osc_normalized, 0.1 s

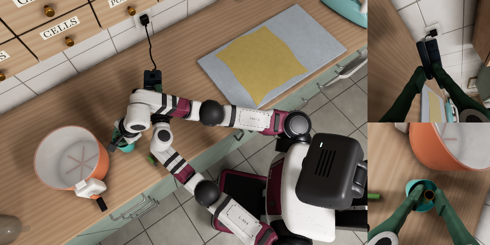R 674 -59 127, 47 11 -87, 72 -62 31, 18. L 581 -272 133, 30 -95 -13, -2 -14 99, 11. Camera 391 148 960, 8 -35 -93, -98 -20 -1

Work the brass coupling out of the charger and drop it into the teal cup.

[0.000, 0.000, 0.000, 0.000, 0.000, 0.000, 0.41, 0.000, 0.000, 0.000, 0.000, 0.000, 0.000, 1.00]
